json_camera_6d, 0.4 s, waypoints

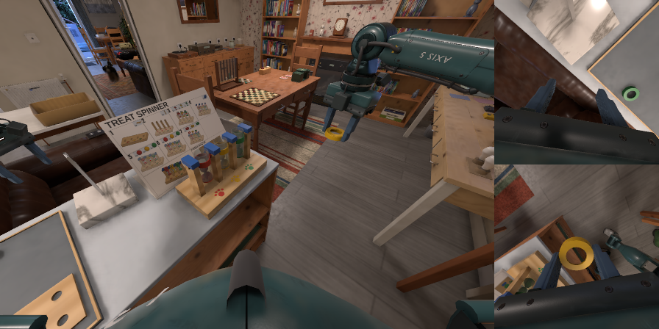R 255 -94 475, 0 74 67, 53 57 -63, 52. L -623 14 476, 0 73 69, -18 68 -71, 68. Base. Camera 1346, 0 -74 -67
{"right": {"position": [0.255, -0.094, 0.475], "rotation": [0.847, -0.355, 0.394, 0.531, 0.571, -0.626], "gripper": 0.052}, "left": {"position": [-0.623, 0.014, 0.476], "rotation": [0.983, 0.124, -0.134, -0.183, 0.677, -0.713], "gripper": 0.068}, "base": [0.000, 0.000, 0.000]}

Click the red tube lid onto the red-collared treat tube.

{"right": {"position": [0.254, -0.094, 0.473], "rotation": [0.847, -0.358, 0.393, 0.531, 0.571, -0.626], "gripper": 0.042}, "left": {"position": [-0.625, 0.015, 0.475], "rotation": [0.983, 0.123, -0.134, -0.182, 0.678, -0.712], "gripper": 0.068}, "base": [-0.030, 0.035, 0.163]}
